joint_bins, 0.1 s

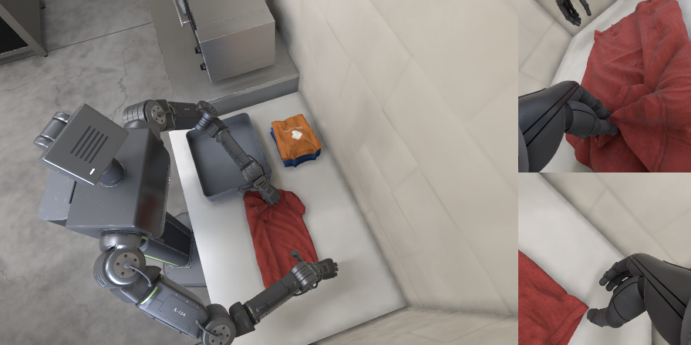R joints 46 33 -61 71 43 -44 20, 620 -183 84, 1 0 -100, 95 32 0, 37, tips 13 15 105, 18 64 105, 3 64 105, -10 64 102, -23 66 92. L joints 21 37 -59 101 27 -46 18, 433 90 26, 0 0 -100, -77 64 0, 0, tips 13 -32 106, 19 -45 106, 2 -45 107, -11 -42 103, -25 -44 93. Torso joints 847. Base. Camera 443 -279 1208, -4 40 -92, 100 -1 -5

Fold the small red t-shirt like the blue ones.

128 128 128 128 128 128 128 117 128 128 128 128 128 128 128 128 128 128 128 128 128 128 128 128 128 128 128 128 128 128 99 128 133 127 128 125 128 129 126 126 128 125 127 129 127 127 128 128 128 128
